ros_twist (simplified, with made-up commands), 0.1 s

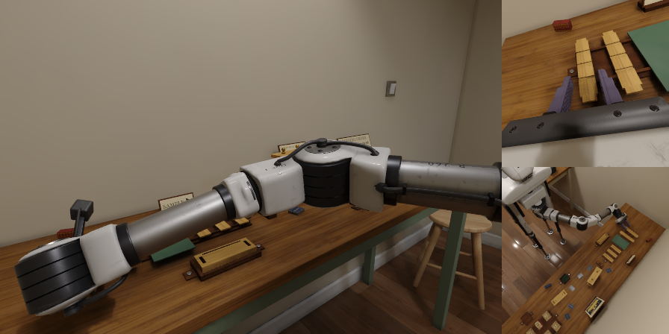R 839 473 861, 88 -4 -47, -5 -100 0, 42. Base. Camera 324 429 1142, 82 -52 -25, -55 -84 -4

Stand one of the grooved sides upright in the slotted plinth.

twist: {linear: {x: 0.002, y: -0.002, z: -0.049}, angular: {x: 0.00, y: 0.00, z: 0.00}}
gripper: {position: 0.042}
cmd_vel: {linear: {x: 0.000, y: 0.000}, angular: {z: 0.00}}
